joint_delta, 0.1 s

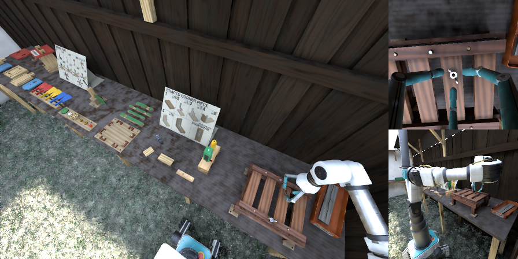R joints 103 58 -84 93 -86 101 -20, 556 -286 164, -1 0 -100, -56 -83 0, 42, tips 0 -27 199, 24 14 200, -23 14 199. Torso joints 246. Base. Camera 159 27 989, 49 29 -82, 50 -87 -1

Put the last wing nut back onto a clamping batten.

R491505490508495481502501t500500500i500500500m500500500 T499 B500500500
